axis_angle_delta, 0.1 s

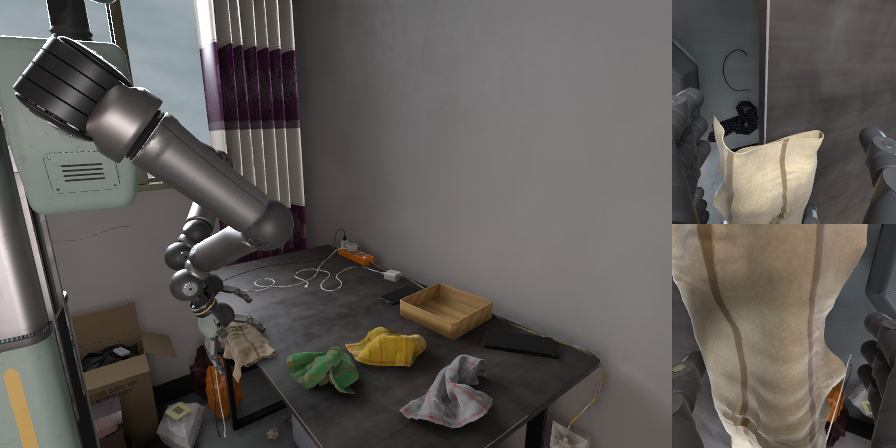R 296 43 715, 47 5 -88, -88 -9 -47, 122, tips 0 -70 145, 23 69 147, 0 69 147, -23 69 147. L 295 178 748, 47 5 -88, 88 9 47, 122, tips 0 71 145, 23 -69 147, 0 -69 147, -23 -69 147. Base. Camera 146 -873 1255, 43 87 -23, 89 -45 -4

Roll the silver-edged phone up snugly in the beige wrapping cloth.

right position: 0.4 0.1 0.2; gripper: 12.0; thumb: 0.0 0.2 0.0; index: 0.0 -0.2 0.0; middle: 0.0 -0.1 0.0; ring: 0.0 -0.2 0.0
left position: 0.1 0.1 0.1; rotation: -0.78 -0.27 0.56 0.4; gripper: 11.6; thumb: 0.0 -0.4 0.1; index: 0.0 0.2 0.0; middle: 0.0 0.2 0.1; ring: 0.0 0.3 0.1
base: 0.0 0.0 0.0
